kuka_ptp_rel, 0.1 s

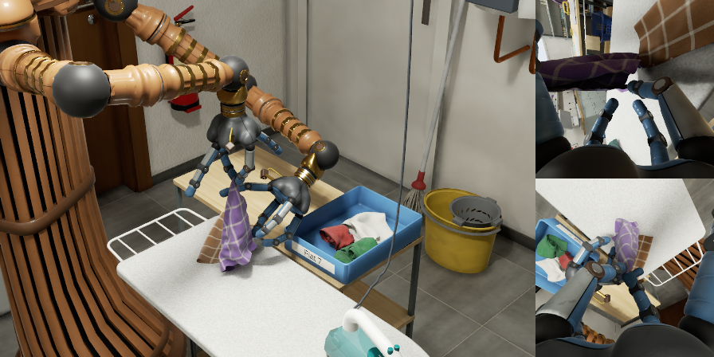R joints 39 102 -100 115 96 -76 -79, 601 -107 1160, -1 0 -100, -90 44 1, 0, tips 0 -11 179, 146 0 157, 0 6 175, -146 0 157. L joints 28 50 -76 69 108 -80 -35, 641 -72 976, -41 -76 -50, -57 64 -51, 30, tips 0 20 179, 139 0 161, 0 -30 179, -35 0 179. Torso joints 483. Base. Camera 1269 -1575 2124, -32 80 -52, 93 36 -2

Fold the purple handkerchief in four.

L: PTP_REL {A1 -0.15, A2 -0.34, A3 -0.13, A4 0.06, A5 -0.25, A6 0.36, A7 -0.01}
L: GRIP(30.2)
